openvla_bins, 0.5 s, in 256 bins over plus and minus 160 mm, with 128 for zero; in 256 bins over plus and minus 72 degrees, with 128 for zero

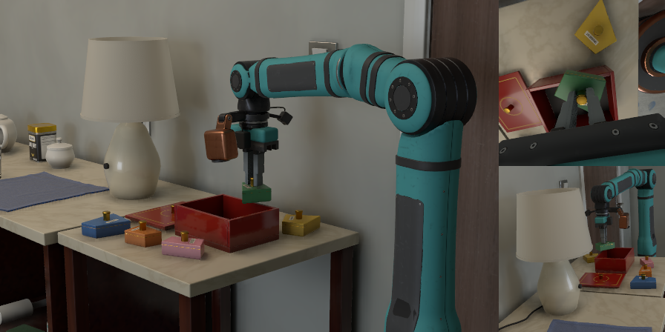R 10 30 1858, 1 98 21, 70 15 -70, 17. Camera 540, 0 -98 -21

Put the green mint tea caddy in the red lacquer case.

125 134 106 128 96 121 0
